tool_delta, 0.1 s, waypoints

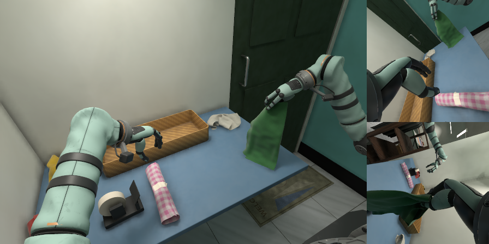R 270 350 585, -50 82 29, -81 -33 -48, 0, tips 14 36 105, 20 44 106, 2 38 105. L -119 369 409, 10 99 13, -57 17 -80, 39, tips 13 -13 104, 18 -65 105, 3 -66 105. Base. Camera 1370, -5 56 83, 100 8 0

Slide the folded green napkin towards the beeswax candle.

R500535494511500497501t500522490i496483493m502494496 L500500500500500500499t500499500i500500500m500501500 B500500500
